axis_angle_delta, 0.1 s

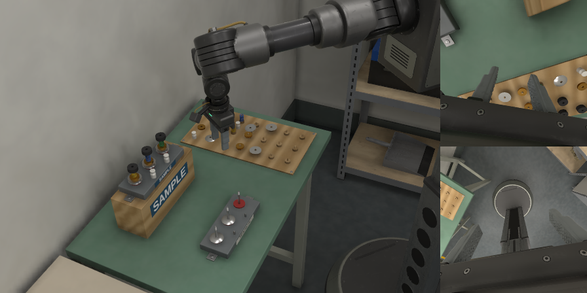R 306 -82 478, 0 0 -100, 0 -100 0, 110. L 284 584 110, 0 -1 -100, 99 13 0, 50. Base. Camera -889 999 1125, 72 -26 -64, -37 -93 -5

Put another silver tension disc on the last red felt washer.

right position: 0.0 0.0 0.0
left position: 5.9 -0.9 -0.2; rotation: 0.12 0.25 0.96 0.3
base: 0.0 0.0 0.0
